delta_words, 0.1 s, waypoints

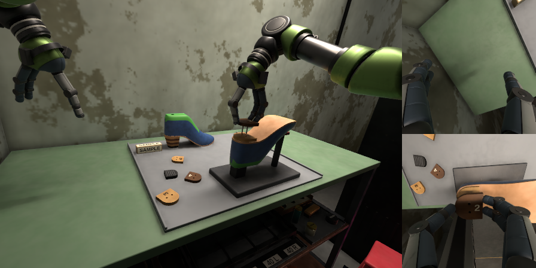R 141 125 532, 1 100 1, 85 -1 52, 48, tips 0 -34 145, 12 32 146, -12 32 146. L -365 114 469, -15 97 20, 98 18 -13, 126, tips 0 75 145, 12 -74 147, -12 -74 147. Base. Camera 342, 3 33 94, 100 -9 0

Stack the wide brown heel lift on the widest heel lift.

R down 25 close 14t500508499i500492499m500494499 L left 1 tipaway 0 B499499500
